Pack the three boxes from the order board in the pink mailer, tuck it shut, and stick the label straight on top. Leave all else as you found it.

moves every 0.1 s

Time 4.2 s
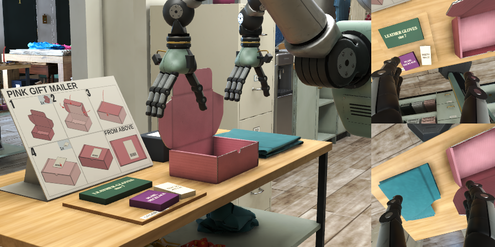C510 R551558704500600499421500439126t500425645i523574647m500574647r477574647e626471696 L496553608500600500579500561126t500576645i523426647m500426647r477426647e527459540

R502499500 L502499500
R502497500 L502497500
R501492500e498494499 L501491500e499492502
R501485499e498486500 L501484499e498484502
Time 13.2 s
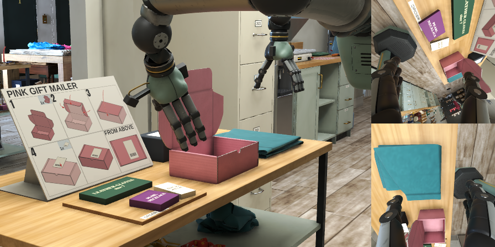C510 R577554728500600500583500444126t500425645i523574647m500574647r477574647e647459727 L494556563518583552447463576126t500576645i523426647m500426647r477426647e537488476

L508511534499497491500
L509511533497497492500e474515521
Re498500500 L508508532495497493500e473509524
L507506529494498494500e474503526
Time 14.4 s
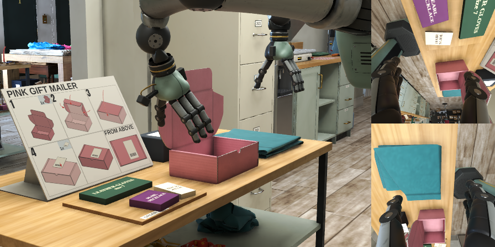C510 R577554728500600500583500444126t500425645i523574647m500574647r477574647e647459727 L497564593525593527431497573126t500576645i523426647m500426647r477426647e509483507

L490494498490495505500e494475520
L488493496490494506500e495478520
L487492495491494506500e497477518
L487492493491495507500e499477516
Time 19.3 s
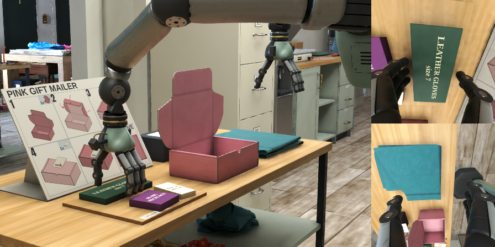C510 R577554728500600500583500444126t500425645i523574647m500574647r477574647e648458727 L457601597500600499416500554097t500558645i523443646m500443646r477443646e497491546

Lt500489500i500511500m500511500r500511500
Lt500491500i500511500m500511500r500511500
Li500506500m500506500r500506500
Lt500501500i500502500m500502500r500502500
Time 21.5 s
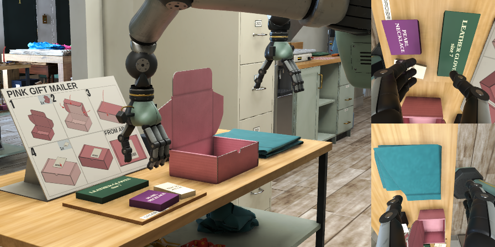C510 R577554728500600500583500444126t500425645i523574647m500574647r477574647e648459727 L473586599500600499417500555069t500544645i523457647m500457647r477457647e499482537

L490496499
L478495500t500504500i500496500m500496500r500496500
L470496501t500508500i500492500m500492500r500492500
L468499501t500511500i500489500m500489500r500489500
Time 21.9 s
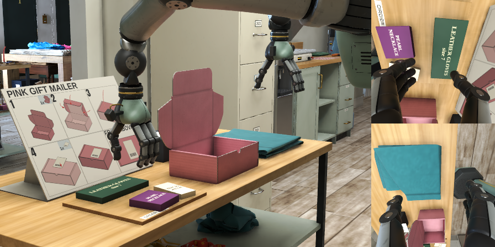C510 R577554728500600500583500444126t500425645i523574647m500574647r477574647e648458727 L467584599500600500417500555072t500546645i523456647m500456647r477456647e498482541

L473505501t500512500i500489500m500489500r500489500
L481511500i500492500m500492500r500492500
L491514500
L498513500
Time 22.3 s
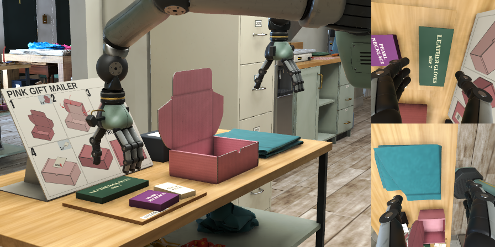C510 R577554728500600500583500444126t500425645i523574647m500574647r477574647e648458727 L456589600500600499417500555096t500557645i523443647m500443647r477443647e498485546

L500508499
L501502499
L501500500501500500500
L501499500
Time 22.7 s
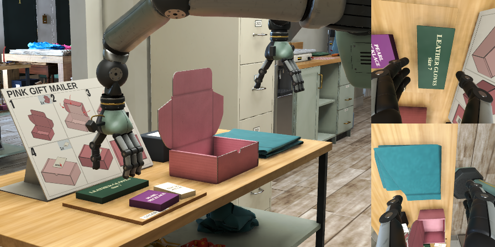C510 R577554728500600500583500444126t500425645i523574647m500574647r477574647e648458727 L456591600500600500417500555098t500558645i523443647m500443647r477443647e498486547

L501500499
L501505499
L500511499
L500516499
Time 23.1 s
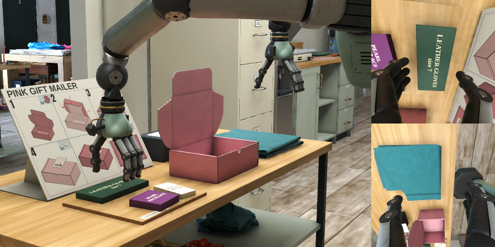C510 R577554728500600500583500444126t500425645i523574647m500574647r477574647e648459727 L456594600500600500417500555098t500558645i523443647m500443647r477443647e498488547

L500519499
L500518498
L500513498
L501507499
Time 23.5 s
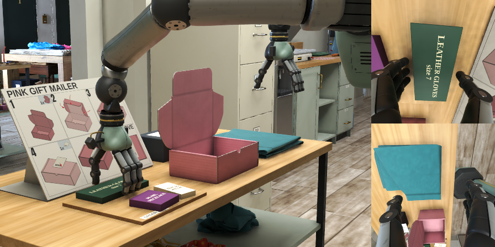C510 R577554728500600500583500444126t500425645i523574647m500574647r477574647e648458727 L455601599500600500417500555098t500558645i523443647m500443647r477443647e497492549

hold
hold
Lt500497500i500501500m500501500r500501500
Lt500494500i500505500m500505500r500505500
Lt500491500i500508500m500508500r500508500
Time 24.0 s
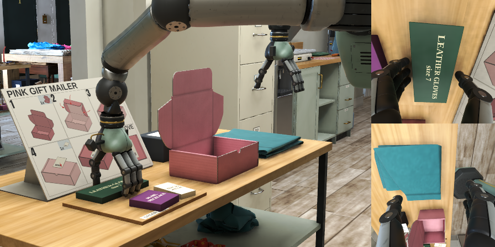C510 R577554728500600500583500444126t500425645i523574647m500574647r477574647e648458727 L455602599500600500417500555095t500556645i523444647m500444647r477444647e497493549

Lt500490500i500510500m500510500r500510500
Li500510500m500510500r500510500
Lt500499500i500505500m500505500r500505500
Lt500501500i500501500m500501500r500501500
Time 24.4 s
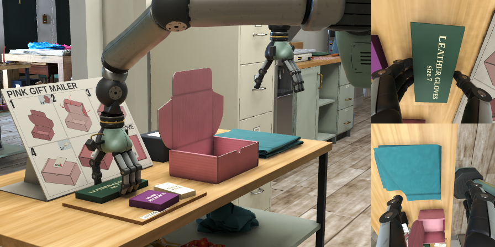C510 R577554728500600500583500444126t500425645i523574647m500574647r477574647e648458727 L455602599500600500417500555083t500553645i523452647m500452647r477452647e497493549

Lt500490500i500504500m500504500r500504500
Lt500480499i500508500m500508500r500508500
Lt500478499i500509500m500509500r500509500
Lt500476497i500514499m500514499r500514499
Li500515499m500515499r500515499
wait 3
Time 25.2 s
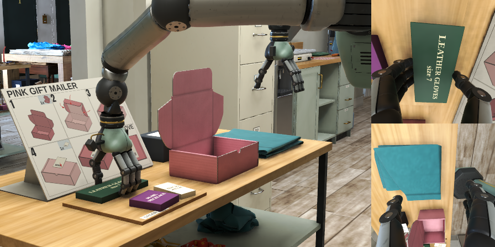C510 R577554728500600500583500444126t500425645i523574647m500574647r477574647e648458727 L455602599500600500417500555078t500549645i523453646m500453646r477454646e497493549

L502490499
L506480499
L516473500
L528470500e501481484
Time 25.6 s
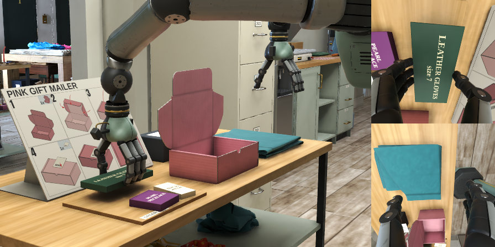C510 R577554728500600500583500444126t500425645i523574647m500574647r477574647e648458727 L460594599500600500417500555078t500550645i523453646m500454647r477454647e498489545

L541469501e503479481
L550472502e503485482
L553476507e502490490
L549480516
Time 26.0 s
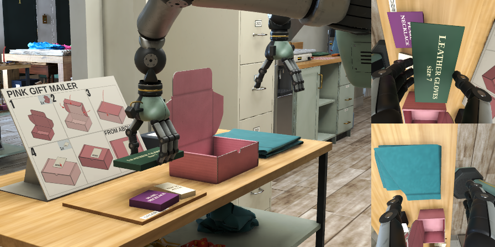C510 R577554728500600500583500444126t500425645i523574647m500574647r477574647e648458727 L481582603499600500417499555078t500550645i523453646m500454646r477454647e499481537

L545488528
L539493540
L538497547e499498547
L537498549e504489555
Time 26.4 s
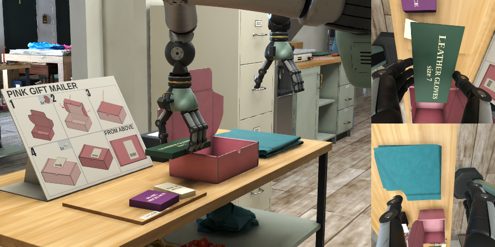C510 R577554728500600500583500444126t500425645i523574647m500574647r477574647e647458727 L498580621500600500417500555078t500550645i523453646m500454646r477454647e498480550

L535497549e508489557
L535497549
L535498549
L533500547
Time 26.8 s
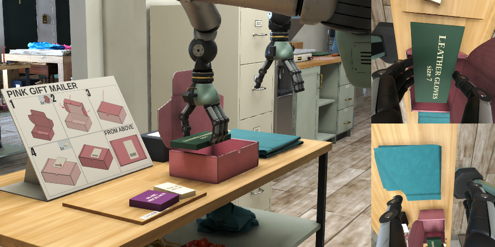C510 R577554729500600500583500444126t500425645i523574647m500574647r477574647e648458727 L511579641500600500417500555078t500550645i523453646m500454646r477454647e502478574

L530501542
L525502534
L518502525
L512503515
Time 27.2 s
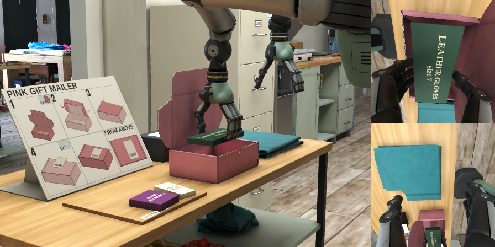C510 R577554729500600500583500444126t500425645i523574647m500574647r477574647e648458727 L523580658500600500417500555078t500550645i523453646m500454646r477454647e509480590

L506502506
hold
hold
hold
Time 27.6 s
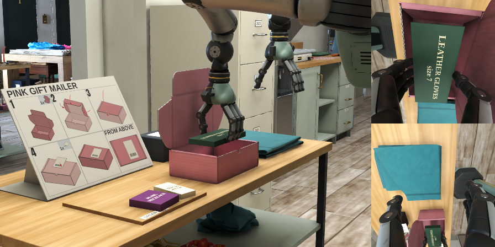C510 R577554729500600500583500444126t500425645i523574647m500574647r477574647e648458727 L524581659500600500417500555078t500550645i523453646m500454646r477454647e510481592

hold
hold
hold
L499498498
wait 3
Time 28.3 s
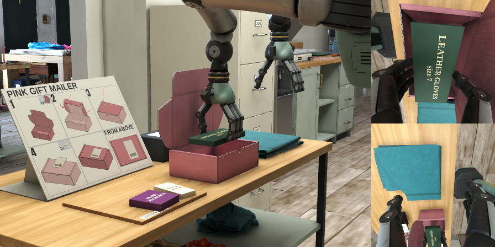C510 R577554729500600500583500444126t500425645i523574647m500574647r477574647e648458727 L523581659500600500417500555078t500550645i523453646m500454646r477454647e510481592

L501509499e502503504
L501519499
L500526498
L500531498
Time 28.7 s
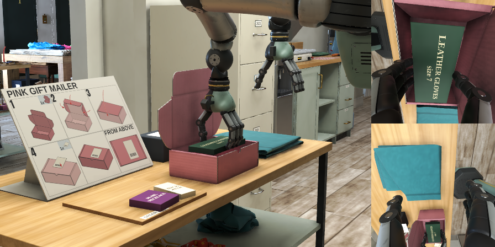C510 R577554729500600500583500444126t500425645i523574647m500574647r477574647e648459727 L523588659500600500417500555078t500550645i523453646m500454646r477454647e510484593

L501531498
L501525499
L501517499
L500510499t500482499i500510500m500510500r500510500
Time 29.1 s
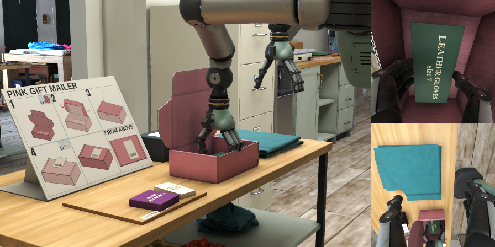C510 R577554729500600500583500444126t500425645i523574647m500574647r477574647e648459727 L523600659500600500417500555078t500550645i523453646m500454646r477454647e511492595

L500505498t500494500i500503500m500503500r500503500
Lt500501500i500499500m500499500r500499500
hold
Li500499500m500499500r500499500
Lt500499500i500499500m500499500r500499500
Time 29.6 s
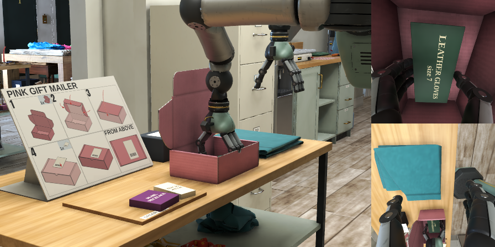C510 R577554729500600500583500444126t500425645i523574647m500574647r477574647e648459727 L523602659500600500417500555083t500552645i523452647m500452647r477452647e511493595

Lt500502500i500497500m500497500r500497500
Lt500505500i500494500m500495500r500494500
Lt500504500r500495500
Lt500502500i500497500r500498500
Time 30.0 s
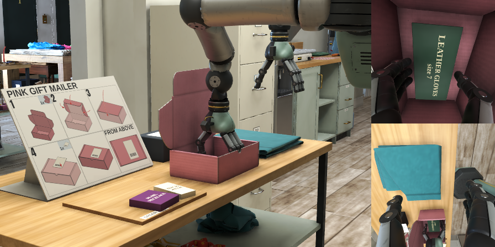C510 R577554729500600500583500444126t500425645i523574647m500574647r477574647e648459727 L523602659500600500417500555089t500554645i523448647m500448647r477448647e511493595

Lm500499500
Lt500499500i500499500
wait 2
L501487499
L500474498500501501500
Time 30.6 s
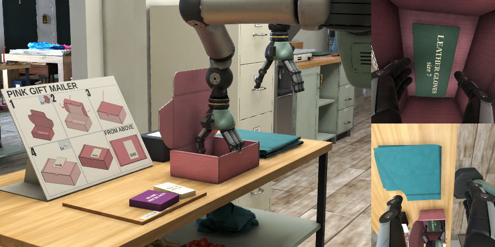C510 R577554729500600500583500444126t500425645i523574647m500574647r477574647e648459727 L523598659500600500417500555090t500554645i523446647m500447647r477447647e511492595

L498464493
L495459487500500500500t500502500i500499500m500498500r500498500
L489464475t500505500i500496500m500496500r500495500e489475475
L485473463500499500500m500496500
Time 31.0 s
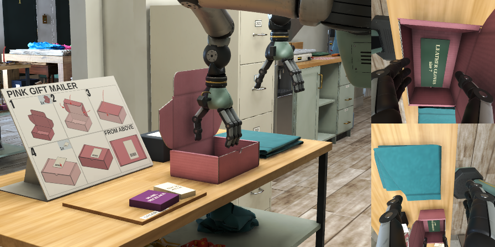C510 R577554729500600500583500444126t500425645i523574647m500574647r477574647e648458727 L521583653499600500417499556093t500556645i523445647m500445647r477445647e507481587

L482485453500498500500r500497500
L480494447500497499500
L480499444
L480500443499498500500e490498446
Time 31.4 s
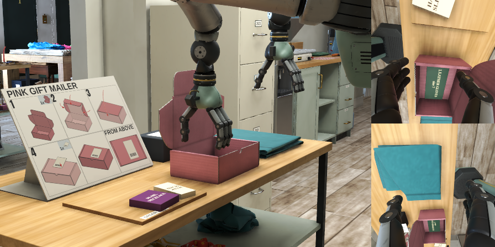C510 R577554728500600500583500444126t500425645i523574647m500574647r477574647e648458727 L511580628500600501415499553098t500559645i523443647m500443647r477443647e500478564

L480501444499497500500e494498446
L479501445500497500500e498500445
L476504446500498500500e501504446
L473507448e504507450
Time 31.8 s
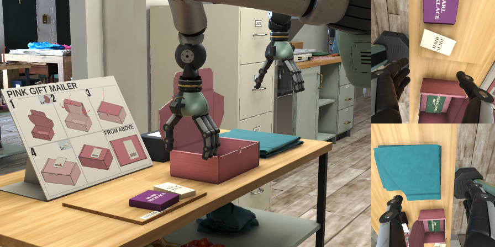C510 R577554728500600500583500444126t500425645i523574647m500574647r477574647e648458727 L501581604499600501413499550099t500559645i523443647m500443647r477443647e499478539

L470510450499498500500e506508455
L468511452e508507460
L470513456500499500500e509508466
L474513461500499500500e509508471
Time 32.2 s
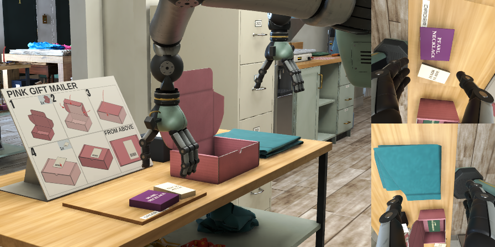C510 R577554728500600500583500444126t500425645i523574647m500574647r477574647e647458727 L489586585500600500412500548099t500559645i523443647m500443647r477443647e503482520

L480512470
L487510480
L494506490
L499502497
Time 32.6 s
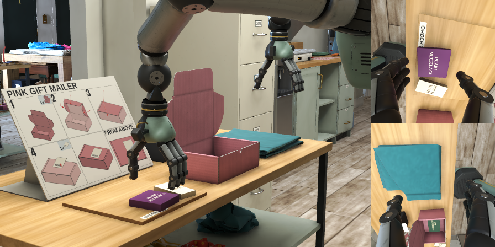C510 R577554728500600500583500444126t500425645i523574647m500574647r477574647e648459727 L483591576500600500412500547099t500559645i523443647m500443647r477443647e505484514

hold
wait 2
L501499500
L501499501
hold
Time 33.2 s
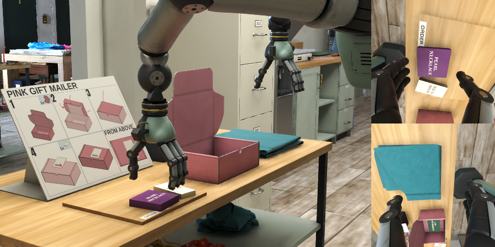C510 R577554728500600500583500444126t500425645i523574647m500574647r477574647e648459727 L483591576500600500412500547099t500559645i523443647m500443647r477443647e505484514

L502499501
hold
hold
hold
L500505499
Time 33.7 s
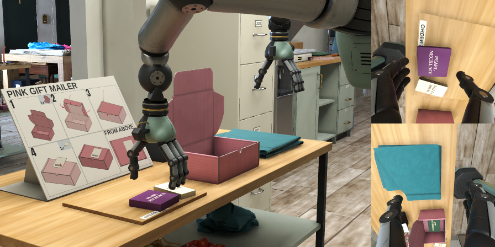C510 R577554728500600500583500444126t500425645i523574647m500574647r477574647e648459727 L483591576500600500412500547099t500559645i523443647m500443647r477443647e505484514

L500511499
L500516499
L500518499e498515502
L501517499e498514502
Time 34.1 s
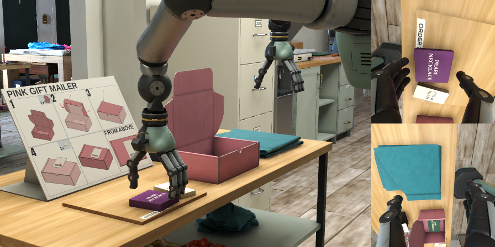C510 R577554728500600500583500444126t500425645i523574647m500574647r477574647e648459727 L482596576500600500412500547099t500559645i523443647m500443647r477443647e504488516

L501513499
L500506500
hold
hold
